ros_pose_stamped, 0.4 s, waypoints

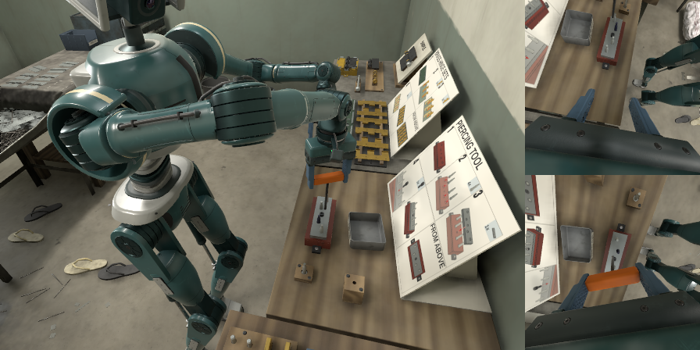R 461 16 1006, 0 0 -100, -90 -44 0, 79. L 419 259 970, 1 -57 -82, -100 -1 -1, 62. Base. Camera 498 -650 1548, -23 75 -62, 97 25 -6
right_pose: {position: {x: 0.4613, y: 0.0162, z: 1.0065}, orientation: {x: 0.849, y: -0.528, z: 0.002, w: 0.001}}
right_gripper: {position: 0.0792}
left_pose: {position: {x: 0.4194, y: 0.2594, z: 0.9701}, orientation: {x: 0.678, y: -0.671, z: 0.216, w: 0.208}}
left_gripper: {position: 0.0619}
base: {forward: 0.0000, left: 0.0000, turn_left: 0.000}

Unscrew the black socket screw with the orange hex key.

right_pose: {position: {x: 0.4530, y: 0.0335, z: 0.9961}, orientation: {x: 0.858, y: -0.513, z: 0.002, w: 0.001}}
right_gripper: {position: 0.0648}
left_pose: {position: {x: 0.4195, y: 0.2593, z: 0.9701}, orientation: {x: 0.678, y: -0.671, z: 0.216, w: 0.208}}
